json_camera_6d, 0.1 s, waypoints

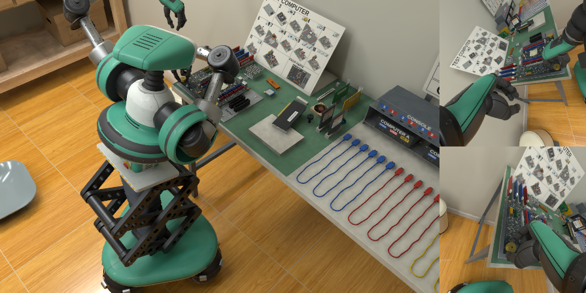R -158 -292 1727, 1 68 74, 93 -27 24, 8, tips 14 31 124, 16 64 125, 7 44 63, -10 42 56, -22 41 51. L -192 -524 1750, 1 67 74, -94 -24 24, 13, tips 15 -33 125, 24 -61 126, 7 -61 126, -10 -41 66, -21 -39 59. Base. Camera 1964, -1 -67 -74
{"right": {"position": [-0.158, -0.292, 1.727], "rotation": [-0.363, -0.686, 0.631, 0.932, -0.272, 0.241], "gripper": 0.008, "thumb": [0.014, 0.031, 0.124], "index": [0.016, 0.064, 0.125], "middle": [0.007, 0.044, 0.063], "ring": [-0.010, 0.042, 0.056], "little": [-0.022, 0.041, 0.051]}, "left": {"position": [-0.192, -0.524, 1.750], "rotation": [-0.340, 0.703, -0.625, -0.940, -0.244, 0.237], "gripper": 0.013, "thumb": [0.015, -0.033, 0.125], "index": [0.024, -0.061, 0.126], "middle": [0.007, -0.061, 0.126], "ring": [-0.010, -0.041, 0.066], "little": [-0.021, -0.039, 0.059]}, "base": [0.000, 0.000, 0.000]}

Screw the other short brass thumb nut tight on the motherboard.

{"right": {"position": [-0.159, -0.298, 1.718], "rotation": [-0.564, -0.603, 0.564, 0.826, -0.421, 0.376], "gripper": 0.011, "thumb": [0.014, 0.029, 0.124], "index": [0.015, 0.067, 0.125], "middle": [0.007, 0.044, 0.063], "ring": [-0.010, 0.041, 0.057], "little": [-0.022, 0.041, 0.051]}, "left": {"position": [-0.192, -0.524, 1.750], "rotation": [-0.328, 0.708, -0.625, -0.944, -0.231, 0.233], "gripper": 0.014, "thumb": [0.015, -0.032, 0.125], "index": [0.024, -0.061, 0.126], "middle": [0.007, -0.060, 0.126], "ring": [-0.010, -0.041, 0.066], "little": [-0.021, -0.040, 0.059]}, "base": [0.000, 0.000, 0.001]}
